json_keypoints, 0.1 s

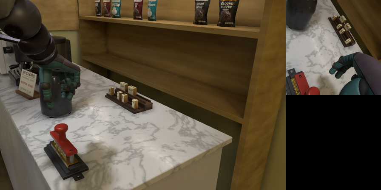R 397 83 186, 0 0 -100, 80 60 0, 55, tips 15 12 124, 24 82 125, 6 81 125, -10 40 66, -22 39 60. Base. Camera 219 -508 414, 57 75 -34, 80 -60 2
{"arm": {"points": [396.5, 83.1, 306.3, 366.7, 60.7, 186.2, 426.5, 105.7, 186.3], "thumb": [14.7, 11.7, 124.2], "index": [23.9, 81.7, 125.4], "middle": [6.4, 81.2, 125.2], "ring": [-10.2, 39.9, 66.4], "little": [-21.7, 38.6, 59.8]}, "base": [0.0, 0.0, 0.000]}

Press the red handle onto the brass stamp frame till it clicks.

{"done": true}
